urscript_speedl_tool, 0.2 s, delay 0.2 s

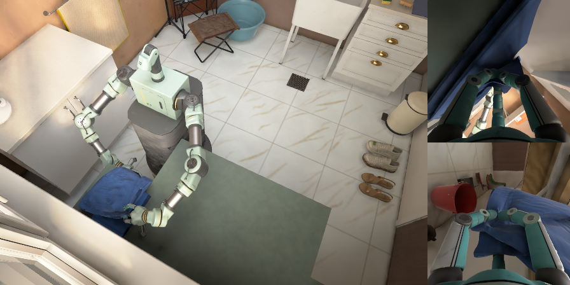R -443 1548 601, 84 27 -47, -4 -83 -55, 5, tips 0 -13 143, 9 2 140, -9 4 140. L -437 1326 338, -83 53 19, -40 -33 -85, 1, tips 0 2 147, 4 -6 148, -12 -10 146. Base. Camera 2183, 0 87 49, 100 0 0

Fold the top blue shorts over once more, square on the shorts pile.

speedl(in_tool([0.000, 0.000, 0.000, 0.00, 0.00, 0.00]), a=5) # right
rq_move(219) # right
set_thumb([0.000, 0.005, -0.001]) # right
set_index([-0.005, -0.001, -0.003]) # right
set_middle([0.004, -0.005, -0.003]) # right
speedl(in_tool([0.000, 0.000, 0.000, 0.00, 0.00, 0.00]), a=5) # left
rq_move(181) # left
set_thumb([0.000, 0.000, 0.000]) # left
set_index([0.000, 0.000, 0.000]) # left
set_middle([0.000, 0.000, 0.000]) # left
set_base([0.000, 0.000, 0.00])
